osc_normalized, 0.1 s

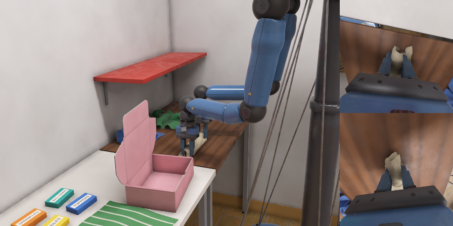R 437 -104 25, 1 0 -100, -100 -2 -1, 29. L 429 106 23, 1 6 -100, 100 1 1, 29. Base. Camera -91 1332 642, 42 -86 -31, -90 -42 -5

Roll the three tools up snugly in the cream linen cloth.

[0.004, 0.000, 0.014, 0.000, 0.003, 0.008, 0.18, 0.002, 0.001, 0.010, -0.003, -0.001, -0.001, 0.17, 0.000, 0.000, 0.000]
